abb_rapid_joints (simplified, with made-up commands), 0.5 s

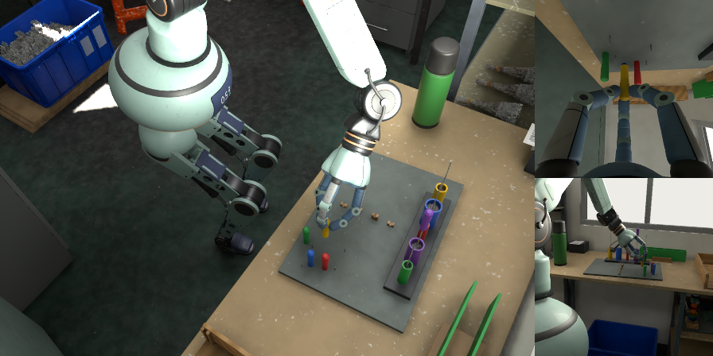R joints 26 39 92 -57 50 65, 412 -408 97, -21 -67 -71, 71 -60 36, 11, tips 0 -14 147, 13 8 147, -11 6 146. Torso joints 203. Base. Camera 498 -890 905, -23 55 -80, 96 28 -8
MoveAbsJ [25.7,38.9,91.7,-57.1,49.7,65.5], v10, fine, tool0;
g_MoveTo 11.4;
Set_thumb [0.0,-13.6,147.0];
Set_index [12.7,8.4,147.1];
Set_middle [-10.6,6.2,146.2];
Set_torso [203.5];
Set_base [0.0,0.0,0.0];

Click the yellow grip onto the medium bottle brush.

MoveAbsJ [23.7,36.4,94.4,-59.0,46.3,63.3], v50, fine, tool0;
g_MoveTo 0.0;
Set_thumb [0.0,-4.6,143.1];
Set_index [2.7,-0.6,141.1];
Set_middle [-2.3,1.6,141.9];
Set_base [0.1,0.1,0.0];
